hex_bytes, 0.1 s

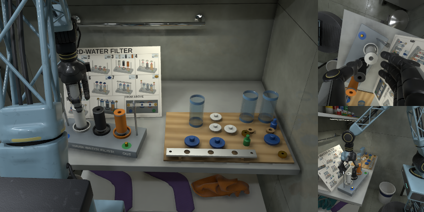R -319 617 915, 0 100 1, -21 -1 98, 52, tips 0 -38 176, 30 35 178, 0 38 179, -30 35 178. Base. Camera 780, -2 58 82, 100 3 0

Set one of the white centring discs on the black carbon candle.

6C37EB7C1800800800A45800800800800800800800800800800800800800800800
